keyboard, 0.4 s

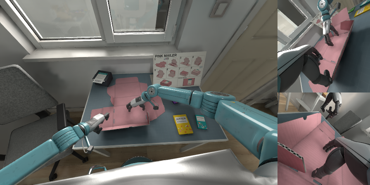R -16 637 334, -1 100 2, -100 -1 -6, 83, tips 15 -2 124, 21 96 126, 4 95 126. L -200 583 209, 8 98 16, -43 18 -88, 27, tips 16 -18 107, 16 -76 108, 6 -44 74. Base. Camera 655, 0 80 60, 100 0 0

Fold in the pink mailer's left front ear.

R> z5 L> a3 f48 s9 q5 x1
